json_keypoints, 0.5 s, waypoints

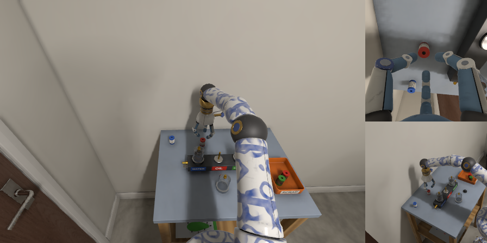R 679 16 93, -1 0 -100, -94 33 1, 39, tips 0 -27 147, 24 13 147, -24 14 147. Base. Camera 25 148 749, 76 -2 -66, -3 -100 0
{"arm": {"points": [681.0, 15.9, 213.0, 707.3, 6.5, 92.6, 651.4, 26.1, 93.4], "thumb": [0.0, -27.5, 146.7], "index": [24.1, 13.4, 146.6], "middle": [-24.2, 13.8, 146.7]}, "base": [0.0, 0.0, 0.000]}

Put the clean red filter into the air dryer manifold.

{"arm": {"points": [686.5, 17.3, 152.8, 713.7, 9.0, 32.5, 657.1, 26.3, 33.1], "thumb": [0.0, -27.6, 146.7], "index": [24.1, 13.5, 146.5], "middle": [-23.8, 13.7, 146.7]}, "base": [0.0, -0.1, 0.000]}
